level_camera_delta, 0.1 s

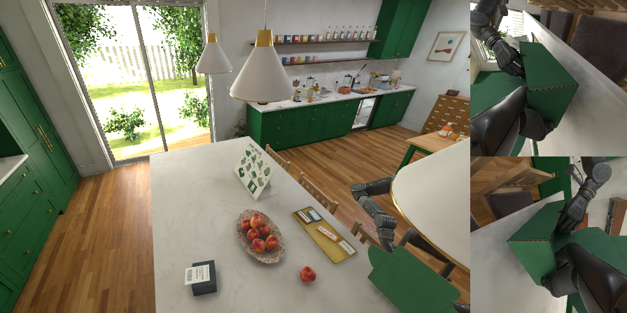R 675 955 513, -59 76 -28, 44 0 -90, 4, tips 16 35 124, 21 54 125, 3 55 125, -13 56 121, -28 51 108. L 770 977 319, -64 69 -33, 45 -1 -89, 5, tips 11 -36 123, 21 -56 124, 4 -55 126, -13 -55 121, -27 -57 109. Base. Camera 1042, -1 53 85, 100 1 0

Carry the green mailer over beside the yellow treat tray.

R496517519499508500496t503519493i500492497m501492497r501499500l502499499 L483517512500508500496t503481493i500503499m501510495r501503499 B500500500
